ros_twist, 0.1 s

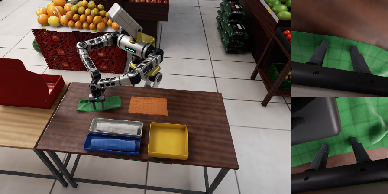R 482 -27 17, 19 18 -96, 68 -73 -1, 50. L 553 39 16, 12 12 -99, 69 -73 0, 51. Base. Camera 1122 916 1159, -55 -42 -72, -60 80 0

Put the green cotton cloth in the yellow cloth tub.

right_twist: {linear: {x: -0.002, y: -0.003, z: -0.001}, angular: {x: 0.00, y: 0.00, z: 0.00}}
right_gripper: {position: 0.044}
left_twist: {linear: {x: 0.007, y: 0.005, z: -0.015}, angular: {x: 0.05, y: -0.07, z: 0.00}}
left_gripper: {position: 0.044}
cmd_vel: {linear: {x: 0.000, y: 0.000}, angular: {z: 0.00}}
